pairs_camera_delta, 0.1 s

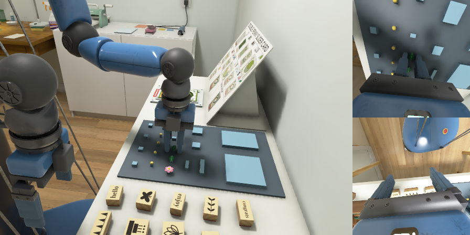R -228 141 440, -12 85 52, 6 -51 86, 94. L -6 76 646, -4 86 52, 99 10 -9, 22. Base. Camera 1226, 4 -86 -52

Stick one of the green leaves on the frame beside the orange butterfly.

R: position x=+0 y=+0 z=+0 | L: position x=+0 y=+0 z=+0 grip=-15 | base forward=+0 left=+0 turn_left=+0.0
